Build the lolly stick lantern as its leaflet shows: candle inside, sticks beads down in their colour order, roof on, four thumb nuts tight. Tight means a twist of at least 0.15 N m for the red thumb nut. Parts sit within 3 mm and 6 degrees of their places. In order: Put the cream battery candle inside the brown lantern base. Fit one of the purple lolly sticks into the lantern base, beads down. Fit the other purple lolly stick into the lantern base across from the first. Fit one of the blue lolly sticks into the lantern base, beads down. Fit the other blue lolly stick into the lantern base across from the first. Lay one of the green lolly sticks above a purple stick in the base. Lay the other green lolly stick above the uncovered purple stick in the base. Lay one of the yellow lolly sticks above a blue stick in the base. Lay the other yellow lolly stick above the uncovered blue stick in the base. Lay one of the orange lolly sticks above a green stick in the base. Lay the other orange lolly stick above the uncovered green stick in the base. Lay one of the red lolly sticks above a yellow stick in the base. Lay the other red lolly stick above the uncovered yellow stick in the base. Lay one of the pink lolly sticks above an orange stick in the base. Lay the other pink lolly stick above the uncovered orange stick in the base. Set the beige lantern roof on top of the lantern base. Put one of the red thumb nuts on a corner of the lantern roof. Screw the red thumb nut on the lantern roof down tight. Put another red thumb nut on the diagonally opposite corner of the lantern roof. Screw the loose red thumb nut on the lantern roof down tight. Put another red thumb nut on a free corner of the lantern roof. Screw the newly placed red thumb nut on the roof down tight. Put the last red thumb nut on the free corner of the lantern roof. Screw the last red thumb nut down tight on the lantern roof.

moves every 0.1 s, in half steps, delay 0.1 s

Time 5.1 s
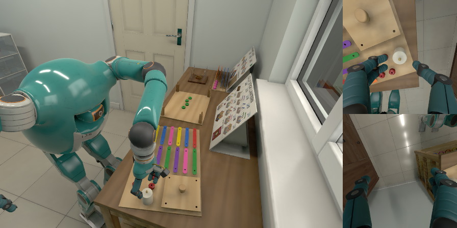C535 R402606292500600500550500586126t500425646i512574647m488574647e333568311 L483645346500600500449500414054t500536645i512465646m488465646e486573419

L496534501t500494499i500504500m500504500
L498548502t500499500i500501500m500501500
L500552502
L500538500
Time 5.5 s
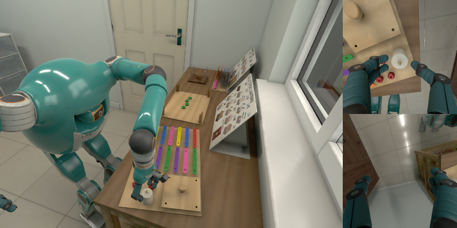C535 R402606292500600500550500586126t500425646i512574647m488574647e333568311 L483653346500600501449501414048t500533645i512467646m488467646e486576419

L498522500i500499500m500499500
L500508500
hold
hold
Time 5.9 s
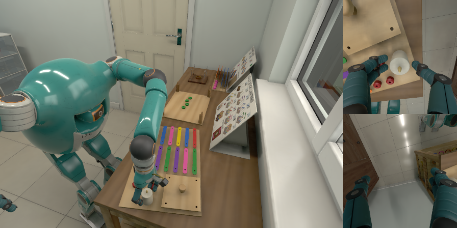C535 R402606292500600500550500586126t500425646i512574647m488574647e333568311 L483658346500600500449500414051t500535645i512467646m488467646e487579418

L500500500t500495500i500505500m500505500
hold
Lt500495500
Lt500495500i500505500m500505500
Lt500495500i500505500m500505500
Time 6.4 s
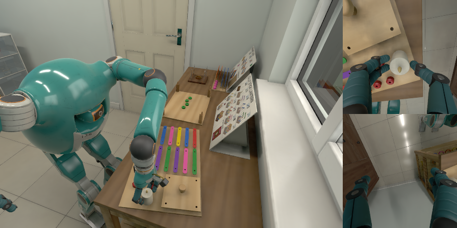C535 R402606292500600500550500586126t500425646i512574647m488574647e333568311 L483658346500600500449500414042t500530646i512471647m488471647e487579418

Lt500495500i500505500m500505500
Lt500495500i500505500m500505500
Lt500500499i500500501m500505500
Lt500497499i500502499m500502499
Lt500492497i500506498m500505498
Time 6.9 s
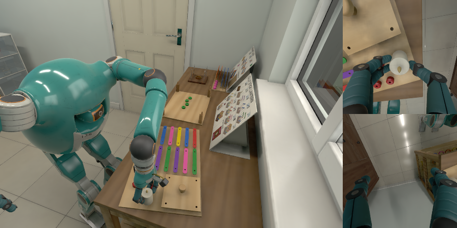C535 R402606292500600500550500586126t500425646i512574647m488574647e333568311 L483658346500600500449500414034t500526646i512475647m488476647e487579418

Lt500487496i500509497m500507497
Lt500490497i500507498m500506498
hold
Lt500491498m500506499
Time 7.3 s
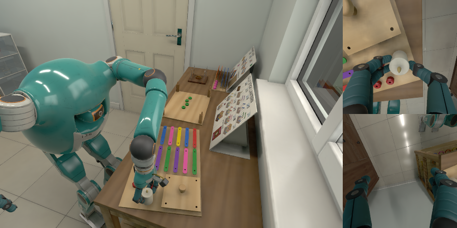C535 R402606292500600500550500586126t500425646i512574647m488574647e333568311 L483658346500600500449500414032t500525645i512475646m488476646e487579418

hold
hold
L500480500t500490497i500508498m500507498
L502458502
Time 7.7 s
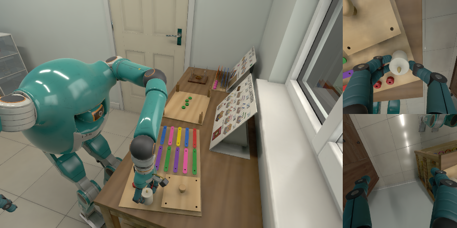C535 R402606292500600500550500586126t500425646i512574647m488574647e333568311 L483658346500600500449500414032t500525645i512475646m488476646e487579418

L508444520
L516444542500502500500t500489497
L529456571500504502500
L539474593500504502500i500509498m500508498
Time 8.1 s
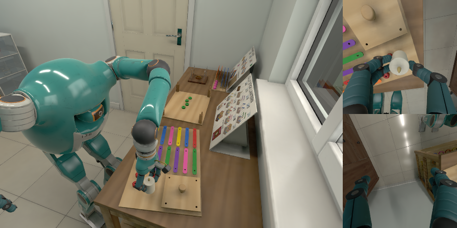C535 R402606292500600500550500586126t500425646i512574647m488574647e333568311 L485646353500600500448500414032t500525645i512475646m488476646e490572424

L544482600502506500500t500488497e549464593
L542484600502506500500t500487496i500510497m500509497
L542484600502504500500
L544484600500504500500t500488496m500509498
